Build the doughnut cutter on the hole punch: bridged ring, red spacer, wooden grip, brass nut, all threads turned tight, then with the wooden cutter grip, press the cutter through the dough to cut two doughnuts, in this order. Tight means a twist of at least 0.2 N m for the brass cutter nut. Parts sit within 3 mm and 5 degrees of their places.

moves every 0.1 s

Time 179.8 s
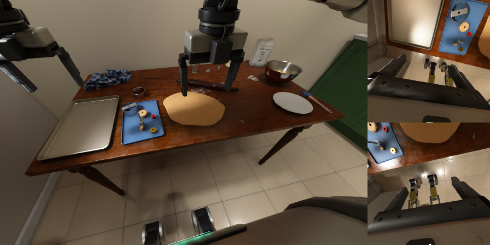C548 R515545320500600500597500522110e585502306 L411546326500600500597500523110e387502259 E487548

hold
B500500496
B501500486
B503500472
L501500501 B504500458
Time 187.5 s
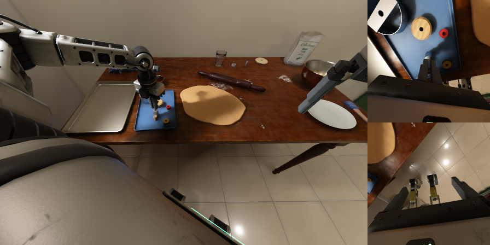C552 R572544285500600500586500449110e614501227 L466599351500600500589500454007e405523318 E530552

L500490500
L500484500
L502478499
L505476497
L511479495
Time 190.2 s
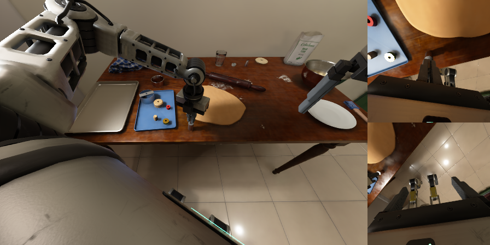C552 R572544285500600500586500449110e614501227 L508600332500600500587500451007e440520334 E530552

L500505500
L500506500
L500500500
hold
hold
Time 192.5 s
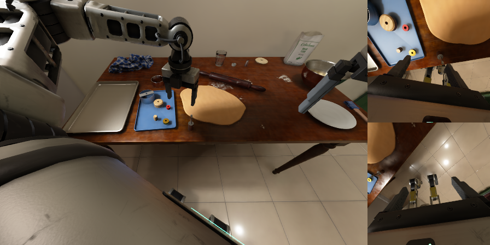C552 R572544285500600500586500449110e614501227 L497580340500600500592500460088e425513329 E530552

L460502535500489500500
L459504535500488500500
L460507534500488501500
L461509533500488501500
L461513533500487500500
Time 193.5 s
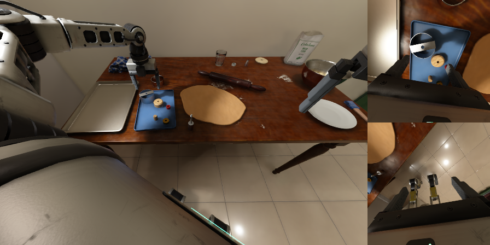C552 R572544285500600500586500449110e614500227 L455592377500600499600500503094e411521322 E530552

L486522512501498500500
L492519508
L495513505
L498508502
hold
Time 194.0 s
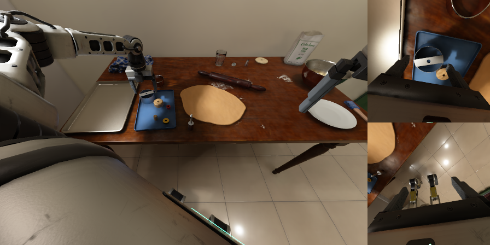C552 R572544285500600500586500449110e614500227 L450600381500600500600500505094e412524323 E530552

L500501500
hold
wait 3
L500502500
L500504500500499500500
L500505500
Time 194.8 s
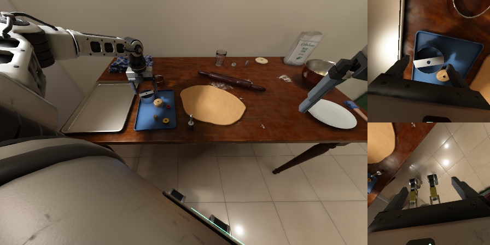C552 R572544285500600500586500449110e614500227 L450602381500600500600500506094e412524324 E530552

L500504500
L500504500
L500505500
L500505500
L500505500
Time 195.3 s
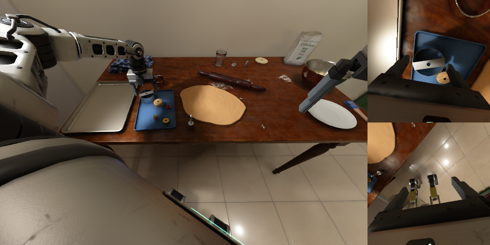C552 R572544285500600500586500449110e614500227 L450605381500600500600500506094e413525324 E530552

L500505500
L500505500
L500505500
L500505500
L500505500
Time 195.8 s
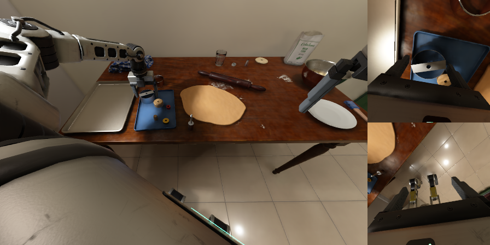C552 R572544285500600500586500449110e614500227 L450607381500600500600500506094e414526324 E530552

L500504500
hold
hold
L500500500500500500460
L500500500500500500460
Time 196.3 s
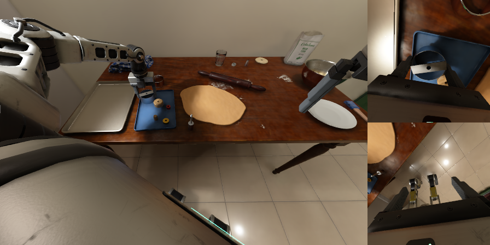C552 R572544285500600500586500449110e614500227 L450608381500600500600500506077e414526325 E530552

L500500500500500500490
L500500500500500500490
L500500500500500500490
L500497500
L500493500
L501487499500501500500
L503481497
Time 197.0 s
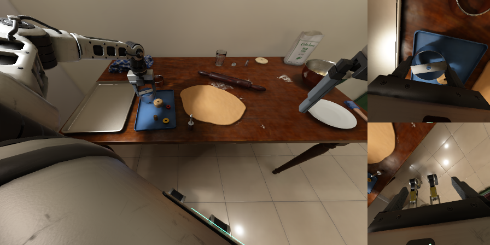C552 R572544285500600500586500449110e614500227 L451604380500600500600500505077e413525324 E530552

L510477492500503500500
L517476486500505500500
L525479478499507500500
L532483472499509500500e501490500
L537485469500511500500
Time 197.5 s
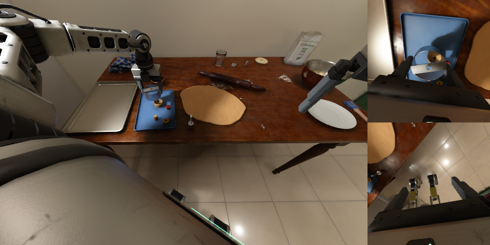C552 R572544285500600500586500449110e614501227 L463593370500600500600500492077e411522323 E530552

L539486467500511500500
L539487466500511500500
L540487467499511500500
L540487467499511500500
L540487466500511500500e522489510
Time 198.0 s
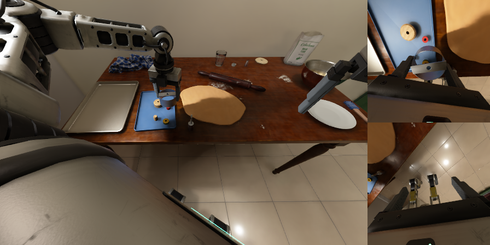C552 R572544285500600500586500449110e614501227 L485586351499600500596501472077e418518326 E530552

L539488466500512500500e525487510
L539490467499512500500e527488510
L537494469499510499500
L532499472500509499500
L524507479500507500500
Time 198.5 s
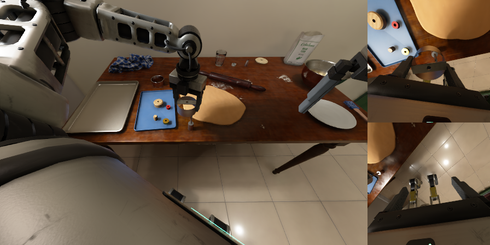C552 R572544285500600500586500449110e614500227 L504583335500600500589500453077e432513331 E530552

L517512486500505500500
L510515493
L504516497500501499500
L500513499
L499508500
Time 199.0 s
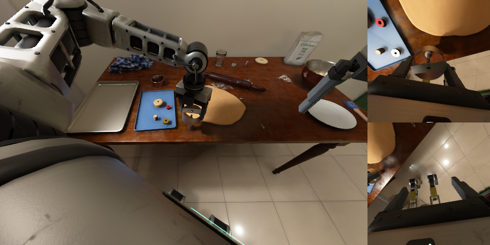C552 R572544285500600500586500449110e614500227 L508591332500600500587500450077e438516333 E530552

L500504500
hold
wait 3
L500500500
L499502501
L499504501
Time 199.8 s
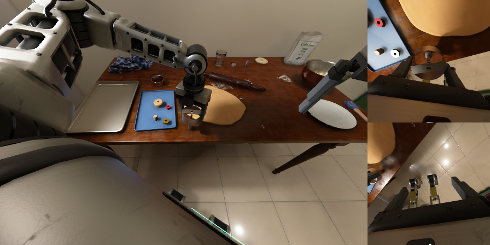C552 R572544285500600500586500449110e614501227 L507592332500600500587500451077e438516333 E530552

L500505501
L500504501
L500504500
L500505500
L500506500
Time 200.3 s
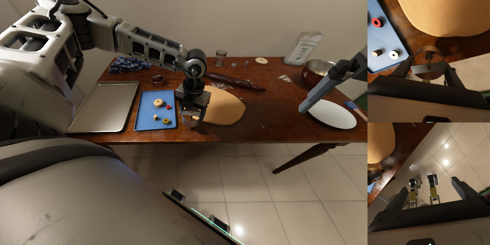C552 R572544285500600500586500449110e614501227 L507594332500600500587500451077e439518334 E530552

L500505500
L500505500
L500505500
L500505500
L500505500
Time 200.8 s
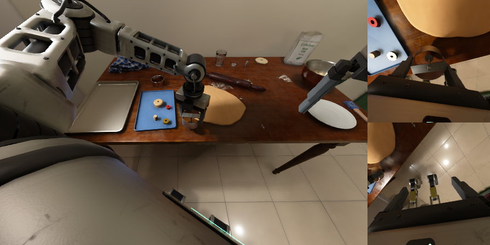C552 R572544285500600500586500449110e614501227 L507598332500600500587500451077e439519334 E530552

L500505500
L500505500
L500505500
L499507500
L500500500
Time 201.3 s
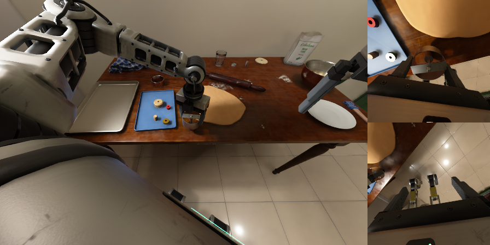C552 R572544285500600500586500449110e614501228 L508599332501600501587500451077e439520334 E530552

L499500500
hold
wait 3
L500499500
L500498500
L500497500
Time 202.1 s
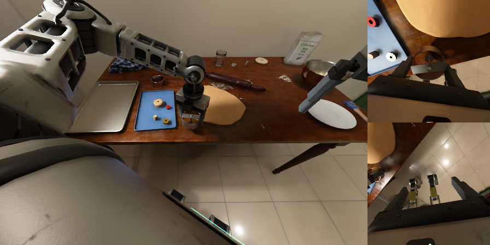C552 R572544285500600500586500449110e614500227 L507599332500600500587500451077e439520334 E530552

L500496500
hold
L501501499
L501504499
L500505500
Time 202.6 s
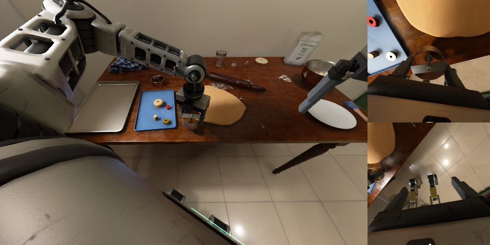C552 R572544285500600500586500449110e614500227 L508598332500600500587500451077e439520334 E530552

L500505501
L500505500
L500505500
L500505500
L500505500
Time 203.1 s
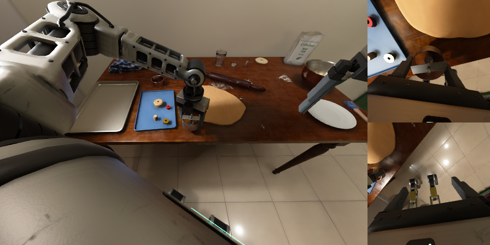C552 R572544285500600500586500449110e614501227 L508601332500600500587500451077e440521334 E530552

L500505500
L500505500
L500505500
L500505500
L500505500
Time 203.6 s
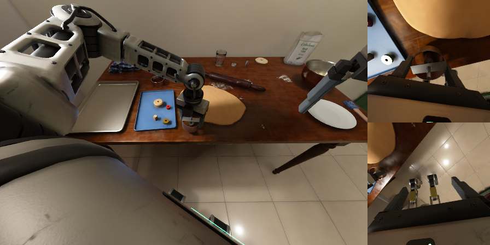C552 R572544285500600500586500449110e614501227 L508604332500600500587500451077e440523334 E530552

L500505500
L500505500
L500505500
L500505500
L500505500
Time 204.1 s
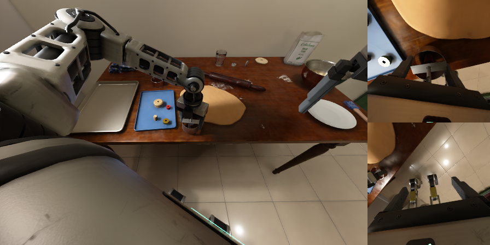C552 R572544285500600500586500449110e614501227 L508607332500600500587500451077e441524335 E530552

L500505500
L500505500
L500505500
L500504499500500500514
hold
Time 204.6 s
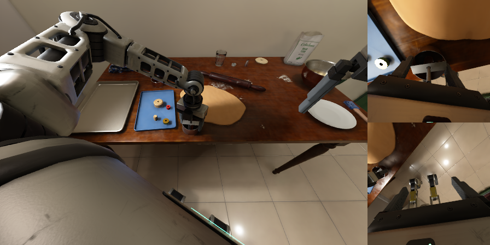C552 R572544285500600500586500449110e614501227 L508609332500600500587500451077e442525335 E530552

hold
hold
hold
hold
L500495501
L500489501
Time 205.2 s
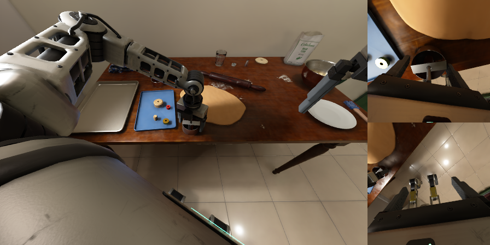C552 R572544285500600500586500449110e614501227 L508608332500600500587500451091e441525335 E530552

L500480500
L500472500
L499465501500499500500e493481497
L498463502500497500500
L496469504499493501500
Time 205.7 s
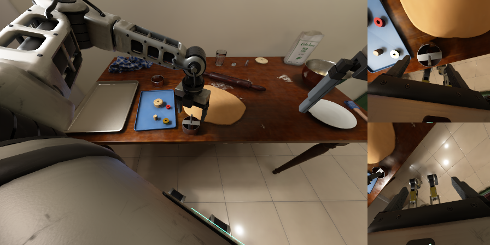C552 R572543285500600500586500449110e614500227 L507591333500600500589500454091e438517333 E530552

L494478506499490501460
L492488509500487500460
L491495511500484500460
L490499511500483500484
L490500512500482500500
